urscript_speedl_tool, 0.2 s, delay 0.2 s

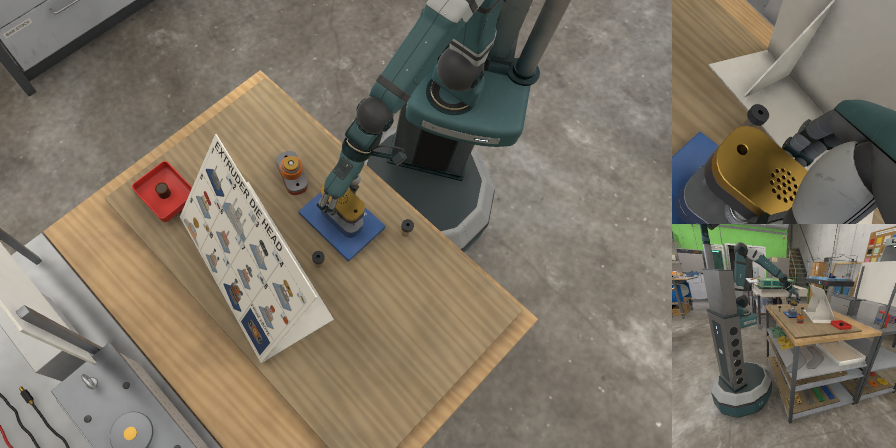R 31 1205 574, 4 100 -3, -72 1 -69, 49, tips 15 15 125, 21 79 125, 4 79 125. Base. Camera 2137, 1 92 39, 100 -1 0

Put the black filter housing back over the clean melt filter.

speedl(in_tool([0.006, -0.013, 0.006, 0.00, 0.00, 0.00]), a=5)
rq_move(163)
set_thumb([0.000, 0.000, 0.000])
set_index([0.000, 0.000, 0.000])
set_middle([0.000, 0.000, 0.000])
set_base([-0.001, 0.000, -0.01])
